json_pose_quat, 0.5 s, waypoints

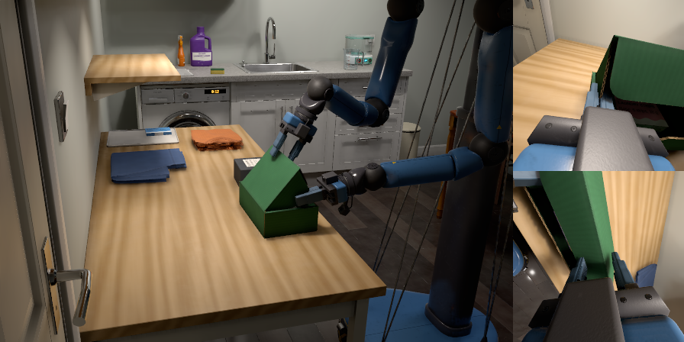R 558 -7 177, 49 0 -87, 87 0 49, 48. L 554 142 101, 98 1 -21, 1 -100 1, 6. Base. Camera 983 1282 626, -24 -91 -34, -97 25 1
{"right": {"position": [0.558, -0.007, 0.177], "rotation": [0.177, 0.682, 0.686, 0.180], "gripper": 0.048}, "left": {"position": [0.554, 0.142, 0.101], "rotation": [0.001, -0.777, -0.006, -0.630], "gripper": 0.006}, "base": [0.000, 0.000, 0.000]}

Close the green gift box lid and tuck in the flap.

{"right": {"position": [0.572, -0.008, 0.169], "rotation": [0.225, 0.670, 0.672, 0.222]}, "left": {"position": [0.553, 0.141, 0.102], "rotation": [-0.001, -0.777, -0.005, -0.630], "gripper": 0.000}}
